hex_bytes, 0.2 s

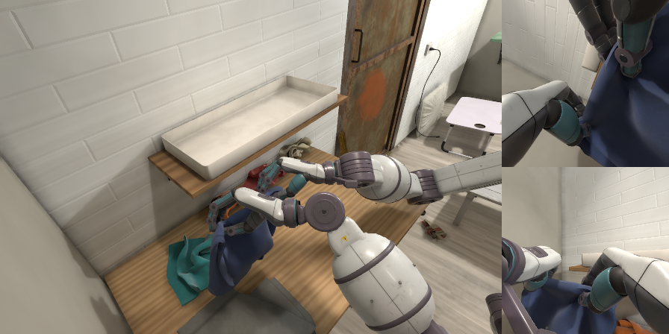R -18 532 554, -77 57 -28, -63 -59 50, 3, tips 21 43 153, 30 66 156, 7 67 154. L -129 525 443, -78 60 -19, 59 60 -54, 2, tips 21 -50 151, 31 -72 153, 6 -73 154. Base. Camera 844, -7 61 79, 99 11 0

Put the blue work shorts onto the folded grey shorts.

8D28309008018577DEFFF8008008008008008008008008007287D18F28047B57E7FFF800800800800800800800800800800800800
